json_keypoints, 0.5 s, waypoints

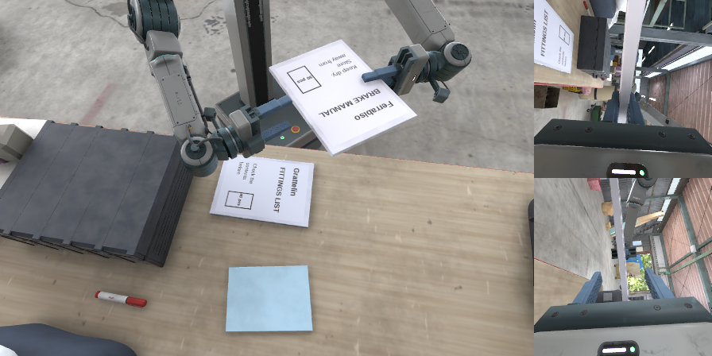R 555 -317 973, 9 100 0, 0 0 100, 70. L 592 -103 973, -36 -93 0, 0 0 100, 12. Camera 868 -562 1433, -40 23 -89, 58 81 -5
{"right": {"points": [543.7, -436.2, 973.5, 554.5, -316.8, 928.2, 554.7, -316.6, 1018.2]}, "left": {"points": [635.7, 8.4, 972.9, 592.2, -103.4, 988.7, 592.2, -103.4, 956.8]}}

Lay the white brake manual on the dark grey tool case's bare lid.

{"right": {"points": [546.1, -370.7, 973.8, 555.9, -251.2, 928.7, 556.1, -251.1, 1018.7]}, "left": {"points": [635.4, 8.5, 972.6, 591.9, -103.2, 983.9, 591.8, -103.4, 963.9]}}
